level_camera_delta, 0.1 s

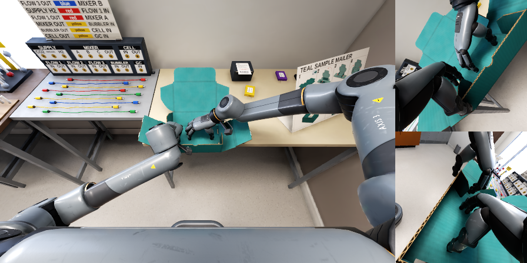R 13 605 395, -2 100 0, -100 -2 7, 85, tips 17 -6 123, 28 96 125, 6 95 123, -17 97 121. L -101 566 349, -20 98 5, -24 0 -97, 59, tips 17 -8 123, 27 -84 125, 6 -82 124, -16 -82 121. Base. Head 0 55. Camera 1482, 0 82 57, 100 0 0

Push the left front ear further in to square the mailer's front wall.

R503516498499499501496t499504501i500500500m500501501r500500500 L500502506500500500509t500505500i501493500m500493500r499493500 B500500500 E501500
